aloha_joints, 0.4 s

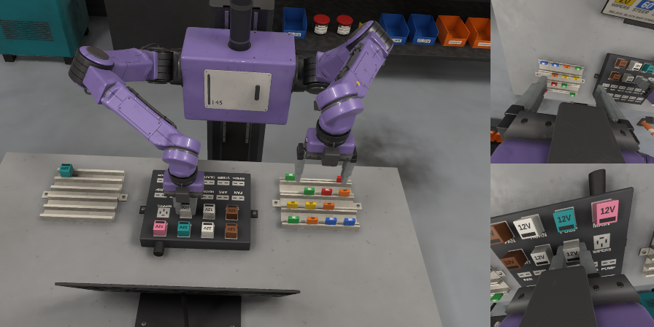R joints 126 29 60 93 -32 -93 80, 514 -113 65, 1 0 -100, 2 -100 0, 28. L joints 148 19 39 66 6 -118 64, 546 203 258, 0 0 -100, 0 -100 0, 94. Torso joints 627. Base. Camera 1230 15 1030, -68 2 -74, -3 100 5
[2.576, 0.331, 0.677, 1.146, 0.111, -2.064, 1.117, 1.00, 2.194, 0.501, 1.039, 1.631, -0.550, -1.630, 1.398, 0.30, 0.627, 0.000, 0.000, 0.000]

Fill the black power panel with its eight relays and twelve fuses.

[2.573, 0.329, 0.677, 1.139, 0.114, -2.069, 1.117, 1.00, 2.192, 0.497, 1.033, 1.630, -0.546, -1.627, 1.394, 0.00, 0.626, 0.000, 0.000, 0.000]
